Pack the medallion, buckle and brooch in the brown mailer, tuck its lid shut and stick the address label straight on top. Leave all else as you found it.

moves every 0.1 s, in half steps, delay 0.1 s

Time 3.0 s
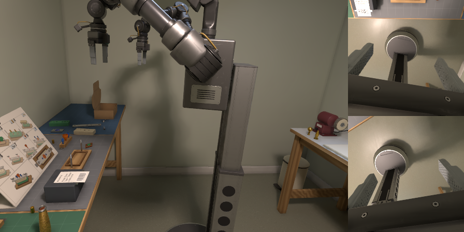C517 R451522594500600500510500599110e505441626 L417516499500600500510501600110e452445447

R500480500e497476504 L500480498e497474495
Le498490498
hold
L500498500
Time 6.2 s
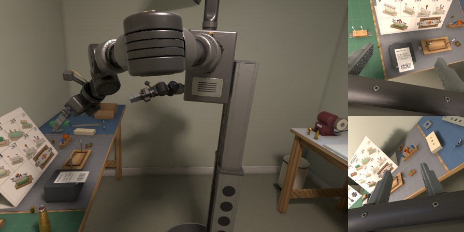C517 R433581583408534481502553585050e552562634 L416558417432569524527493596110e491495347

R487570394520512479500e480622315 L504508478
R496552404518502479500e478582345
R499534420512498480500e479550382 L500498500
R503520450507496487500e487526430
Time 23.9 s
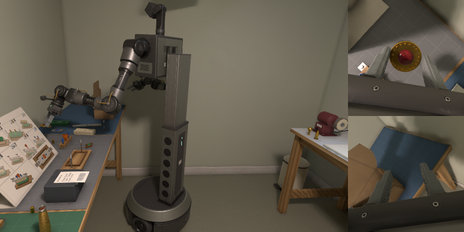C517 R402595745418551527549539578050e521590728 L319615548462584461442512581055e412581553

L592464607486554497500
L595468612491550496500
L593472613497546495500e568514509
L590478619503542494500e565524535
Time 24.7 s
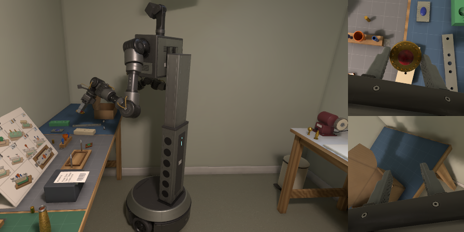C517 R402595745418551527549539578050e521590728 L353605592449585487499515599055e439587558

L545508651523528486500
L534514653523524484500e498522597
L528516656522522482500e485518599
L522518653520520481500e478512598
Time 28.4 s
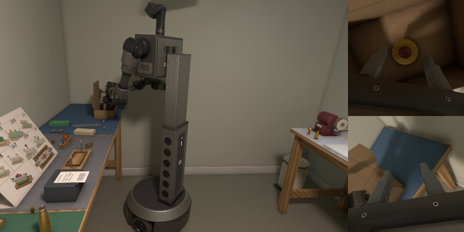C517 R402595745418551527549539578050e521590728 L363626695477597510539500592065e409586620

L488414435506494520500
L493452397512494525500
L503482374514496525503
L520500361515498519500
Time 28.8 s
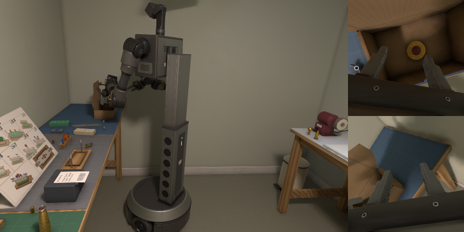C517 R402595746418551527549539578050e521590729 L362615682466593514537499593065e408588609

L528500361513498515504e546508334
L528494361513498508500e573504351
L520486363509498506500e595498375
L495472367507496507500e604498412
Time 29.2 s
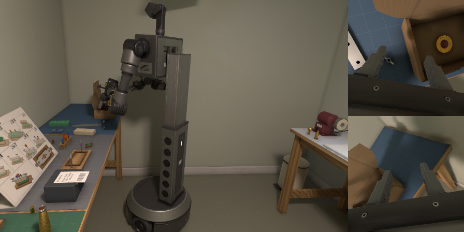C517 R402595745418551527549539578050e521590729 L367614656458588522536494593069e416590578

L467460374504492513503e597498449
L428448397501488518500e543498476
L397442421498484524500e480494486
L370438445497482526500e422486481
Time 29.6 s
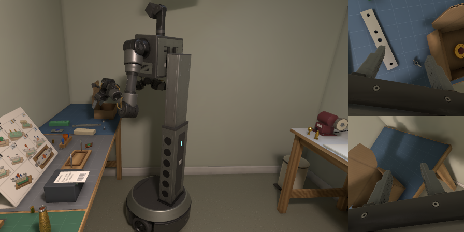C517 R402595745418550527549539578050e521590729 L360606634450583522531494595072e434590567

L360442453495482526500e393478476
L361446458492480521500e382470478
L365450452491476517503e387466485
L369456441492472511500e402470502
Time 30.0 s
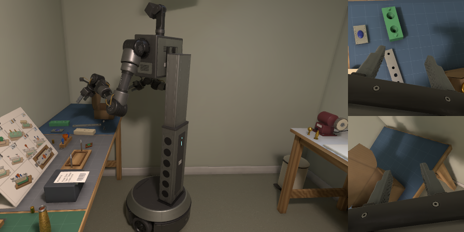C517 R401595745418551527549539578050e521590729 L334596626435575512520501598072e418587565

L377472430491470502500e423478518
L392496414493470493500e447494541
L409522401495468481500e463500554
L440558395500468467500
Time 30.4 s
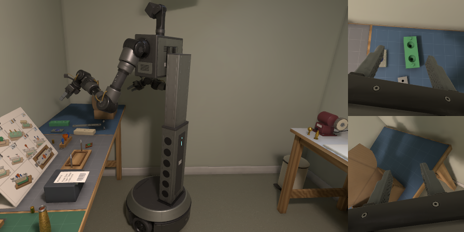C517 R402595745418551527549539578050e521590728 L311592612435576496501507600075e402583568

L472586399506472456500
L511614423511478451500
L536622448515486452500
L544606470514492460500
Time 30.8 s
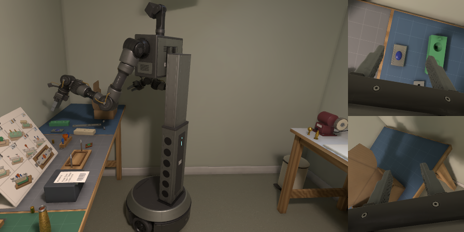C517 R401595745418551527549539578050e521590728 L307608594459591491486504599075e400585582

L538580483512496470500
L522544492507498483500
hold
L504504501
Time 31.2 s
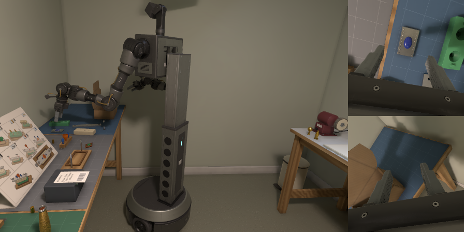C517 R402595745418551527549539578050e521590728 L312622591476597496483500599075e401587590

hold
L502500500
hold
L500504500500500500495
L495524503
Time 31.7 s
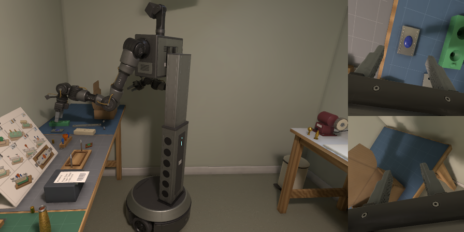C517 R402595745418551527549539578050e521590728 L313622591476597496483500599075e401587590

L491548506500500500490
L486566508
L484570507500500500495
L487564504
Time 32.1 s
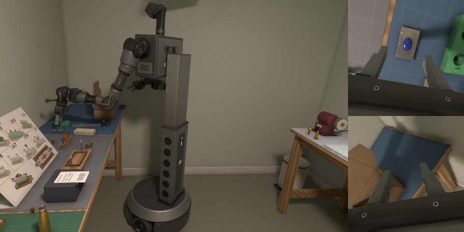C517 R402595745418551527549539578050e521590728 L311629592476597496483500599065e401587591

L487554502
L490540498
L492530499
L496518499
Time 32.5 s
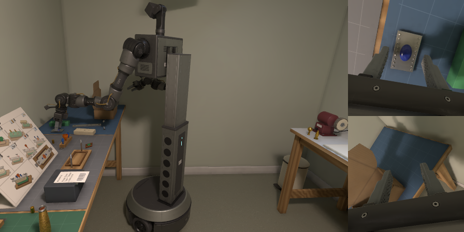C517 R402595745418551527549539578050e521590728 L309640593476597496483500599060e399586592

hold
hold
L502500500500500500460
L502500500500500500460
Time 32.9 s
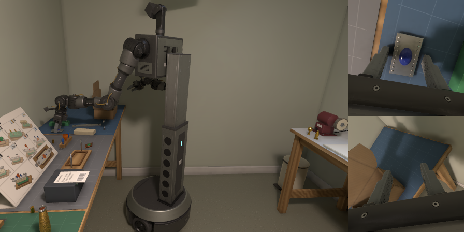C517 R402595745418551527549539578050e521590728 L308642592476597496483500599060e399586592

L500500500500500500460
L500500500500500500460
L500498500500500500490
L500498500500500500490
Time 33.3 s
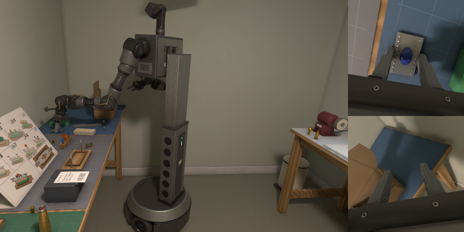C517 R402595745418551527549539578050e521590728 L308642592476597496483500599043e399586592

L500500500500500500490
L500500500
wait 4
L502472500
L504442501
L512410502497502504500
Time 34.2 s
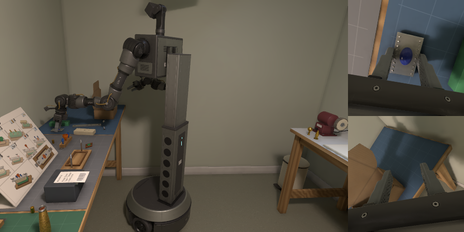C517 R401595745418551527549539578050e521590728 L308640592476597496483500599043e399586592

L523396506497504507500
L548400517492512521500
L574414530488520532500
L596430553489526537500
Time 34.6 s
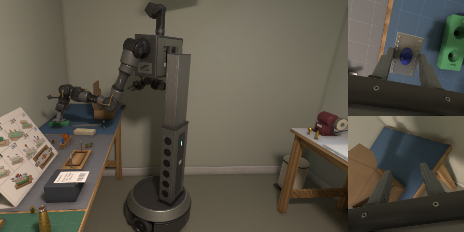C517 R401595745418551527549539578050e521590728 L314622594468594494488502599043e404588589

L605436567496526534500
L605446579505524527500
L604452587510522520500e579502446
L600458594515520515500e559496456
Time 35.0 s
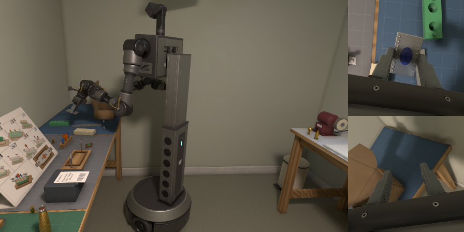C517 R402595745418550527549539578050e521590728 L333610607448585499503503600043e425591575

L601462599519518510500
L598470604524514504500
L595478612527512499500
L586490624528508493500
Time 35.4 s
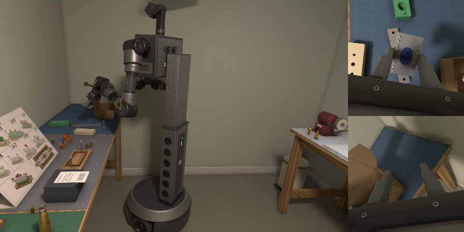C517 R402595745418550527549539578050e521590728 L352603625444581515513491599043e433590567

L575502632527506485500
L557514641524502480500
L544524645523500476500
L524530643515498474500
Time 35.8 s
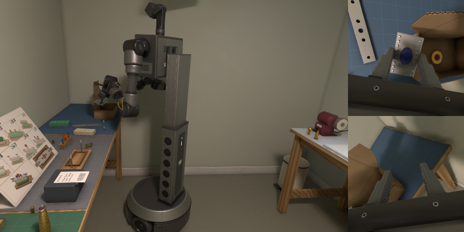C517 R402595745418551527549539578050e521590728 L365603649452582530514474596043e435592576

L514536643509498471500
L500538638501496474500
L491538635495496475500
L479534630488494477500
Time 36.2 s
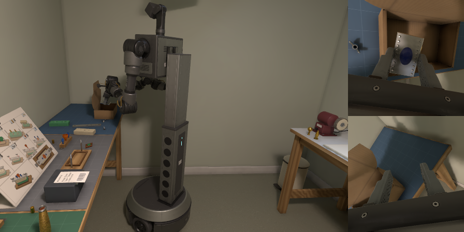C517 R402595745418551527549539578050e521590728 L367610676466588532507468594043e428594597

L470530629481492480500
L451520617470486484500
L440510605463484489500
L437496578462482495500
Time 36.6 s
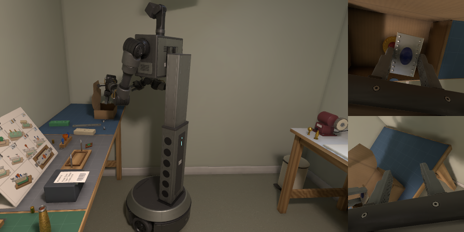C517 R402595745418551527549539578050e521590728 L361616699476596517497482598043e411586620

L444490548467484500500
L464490518
L483494503494494501500
hold
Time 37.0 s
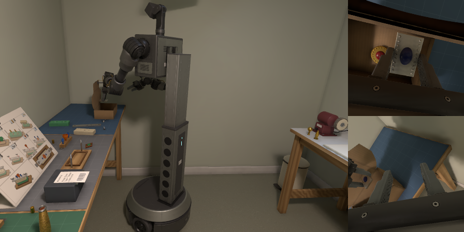C517 R401595746418551527549539578050e521590728 L352615708476597497489500599043e397572639

L500498498
hold
L500518500
L502548500
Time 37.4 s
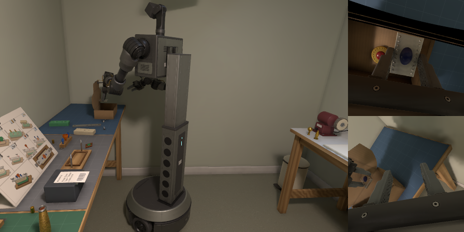C517 R402595745418551527549539578050e521590728 L352615708476597497488500599043e397572639

L502580498
L502598498
L502594498
L502574500
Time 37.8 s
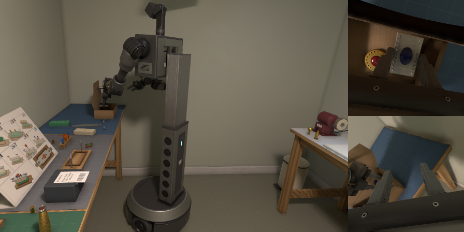C517 R402595745418551527549539578050e521590728 L352630708476597497488500599043e397572639

L500552502
L500542500
L500530498500502500510
L500516498500502500509
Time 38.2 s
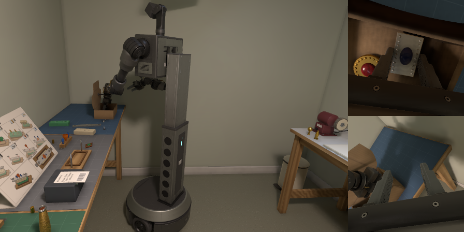C517 R402595745418551527549539578050e521590728 L352640708476597497488500599043e398572640

L500504500
hold
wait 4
R473480505 L500474500
R445458512 L500444500
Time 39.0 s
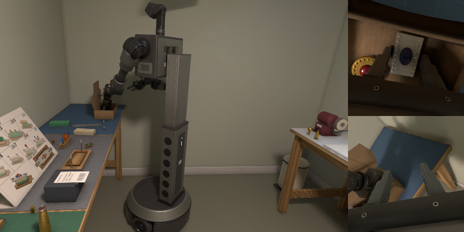C517 R402595745418551527549539578050e521590728 L352641708476597497489500599052e398572641

R411432520500498500500 L500410500
R399420520500496500500 L498398498
R393408518500496500500 L499398494505500505500
R400404514 L501410486512502512500
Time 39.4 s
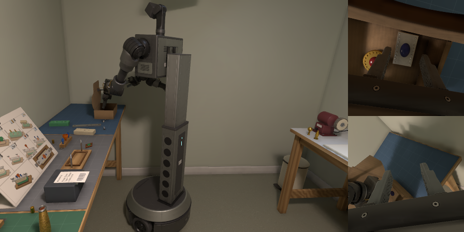C517 R388584748418550526548539578050e504589737 L352627708476597498489500599052e398573638

R405400508500496500500e325476477 L509434465524504523500
R410398501e309472425 L514450446535506531500
R424412494e328464407 L527452422540506534500
R443436487500498498500e375464419 L533442411540508534500
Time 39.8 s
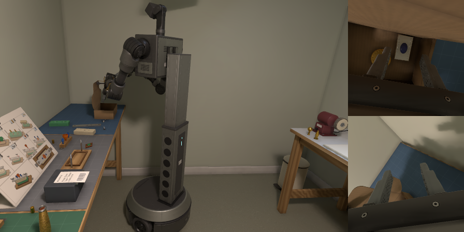C517 R369565752417550525547539579050e472585737 L354613703464593512492485598052e398580624

R469464492500498498500e429474454 L542438408537508531500
Re469486482 L545440415535508531500e391442333
L540460440526506523500e366404381
L526482460518506514500e368386436
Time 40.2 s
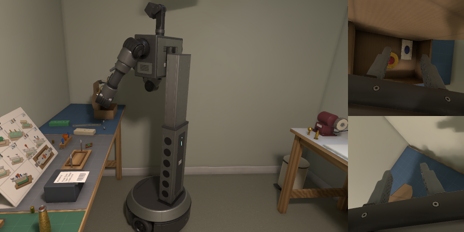C517 R362557750417550523546539580050e455580726 L362601684445574537504458590052e379573586

L522498482513506507500e379378493
L512504478511502506500e389370518
L504504478
hold
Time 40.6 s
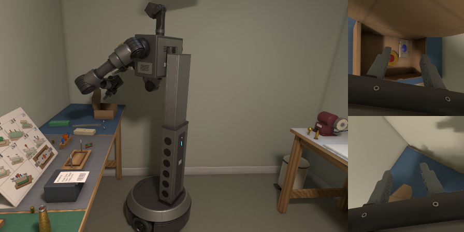C517 R362557750417551524546539580050e455580727 L365600680442568545509451587052e361554587

hold
hold
hold
B500500502
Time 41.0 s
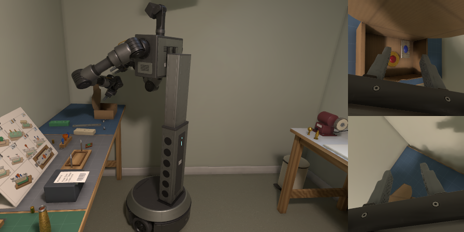C517 R362557750417550523546539580050e455580727 L365600678441567545509450586052e358550587

R500500502 B500500510
B500500522
R498498498 L501500496 B500500535
R497498493 L499500494 B500500546
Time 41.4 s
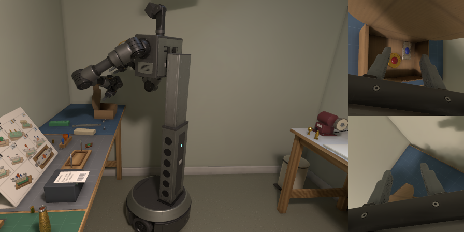C517 R359557747416551521544539581050e453580725 L364600675440567543507450587052e360551583

B500500556
L498498498 B500500565
R500500498 B500500572
B500500578
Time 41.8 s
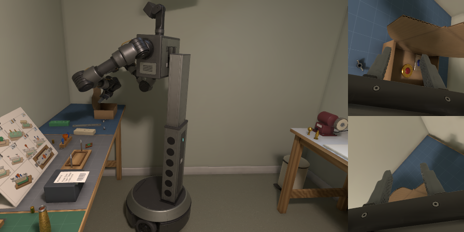C517 R344557726414551508531539587050e441580720 L360600656434567534494450586052e370550565

L500500498 B500500582
R500498498 L501500496 B500500582
B500500582
B500500582
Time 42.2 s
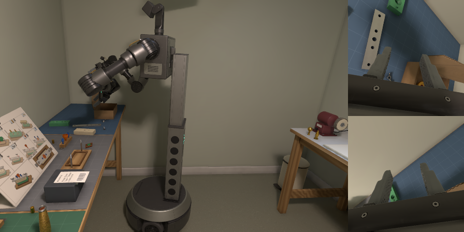C517 R329557692414551489511539592050e424580709 L360600627428567518474450583052e390550541

B500500578
B500500571
B500500565
L500500502 B500500557
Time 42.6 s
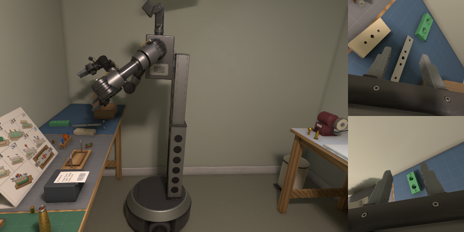C517 R322557656419551470490539592050e411580694 L367600599426567502457450575052e415550522

L499500504 B500500546
R499500504 B500500535
B500500523
R499500506 B500500511
